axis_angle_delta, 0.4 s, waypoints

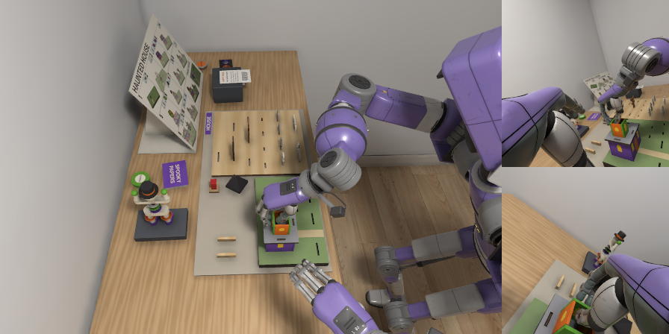R 589 49 136, 11 0 -99, 99 2 11, 11, tips 14 34 124, 24 60 126, 7 60 125, -10 42 60. L 498 248 230, 12 -56 -82, -70 53 -47, 96, tips 15 12 123, 21 -106 124, 4 -106 125, -13 -107 122. Base. Camera 629 485 887, 2 -62 -78, -100 -4 0

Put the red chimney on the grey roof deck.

right position: 0.0 0.0 3.1; gripper: 1.1; thumb: 0.0 0.0 0.0; index: 0.0 0.0 0.0; middle: 0.0 0.0 0.0; ring: 0.0 -0.1 0.5
base: 0.0 0.0 0.0
